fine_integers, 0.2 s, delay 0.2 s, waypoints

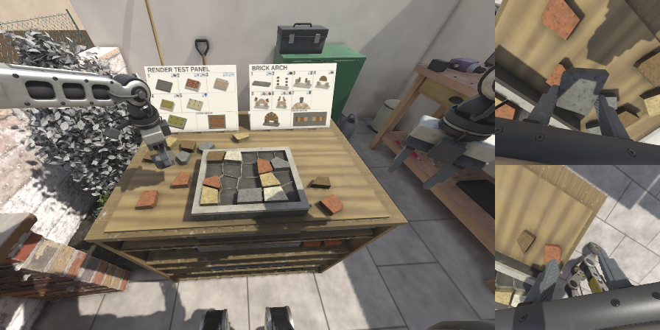R 345 -384 208, 0 -1 -100, -72 -70 1, 58. L 515 249 128, 0 0 -100, 88 47 0, 54. Base. Head -2 47. Camera 120 -3 498, 68 -3 -73, -4 -100 0
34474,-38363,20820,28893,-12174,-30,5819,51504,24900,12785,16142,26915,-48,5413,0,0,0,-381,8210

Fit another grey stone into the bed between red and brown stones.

34477,-38427,20825,28899,-12175,-30,5819,51308,17716,12844,7464,30486,-59,4411,0,3,3,-385,8210
